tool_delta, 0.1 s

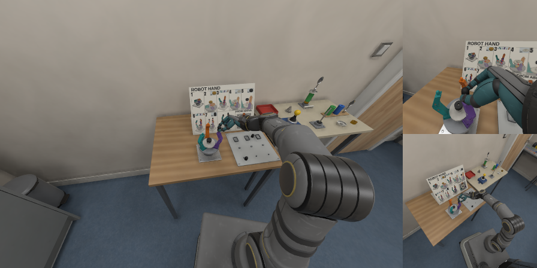R 88 436 465, -74 68 -5, -10 -3 100, 5, tips 13 26 104, 13 49 106, 5 38 53. Base. Head 9 46. Camera 640, 0 72 70, 100 0 0

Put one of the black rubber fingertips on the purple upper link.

R495500505500500500495t502516495i503484494m500500500
